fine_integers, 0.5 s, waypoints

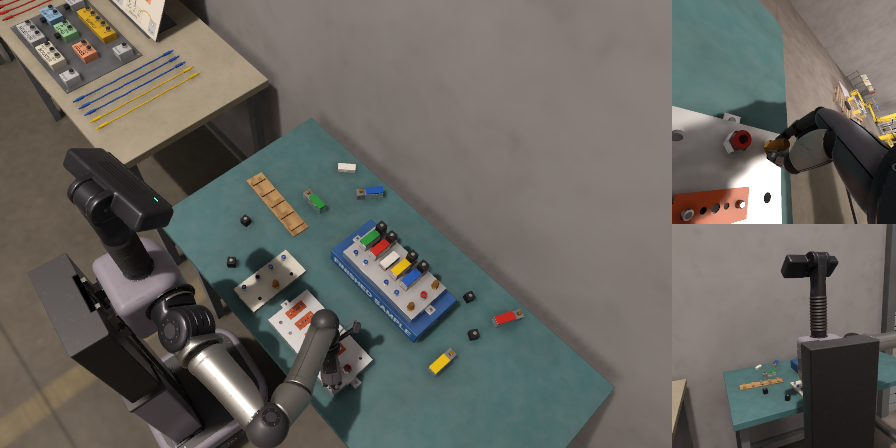R 316 -396 901, 0 0 -100, -47 -88 0, 5, tips 13 27 104, 13 52 106, 5 38 53, -9 36 47. Base. Camera 65 -663 2323, 33 39 -86, 81 -59 4
31608,-39645,90062,-30463,7592,-44,506,1263,2714,10397,1301,5182,10576,546,3777,5288,-878,3636,4672,0,0,0

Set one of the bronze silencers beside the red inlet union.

31694,-39641,90067,-31186,3394,-51,989,1238,2273,10416,1264,5550,10595,543,3780,5281,-876,3639,4664,-9,-8,-5
